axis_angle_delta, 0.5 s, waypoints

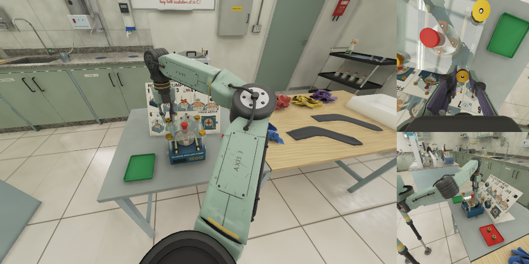R 772 35 960, 0 0 -100, -25 97 0, 25. Base. Camera 240 -15 1311, 75 -13 -65, -18 -98 0

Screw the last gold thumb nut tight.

position: 0.0 -0.1 0.0; rotation: 0.00 0.00 -1.00 69.3; gripper: 1.8
base: 0.0 0.0 0.0
